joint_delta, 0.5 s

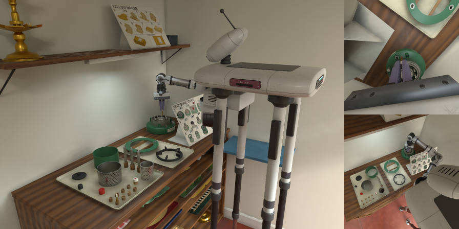R joints 67 101 -79 94 -77 101 -109, 730 -169 1069, -1 1 -100, 67 74 0, 6. Torso joints 664. Base. Camera -401 1225 1613, 57 -76 -31, -80 -59 -2

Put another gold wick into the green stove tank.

R472479457359450479437494 B500500500
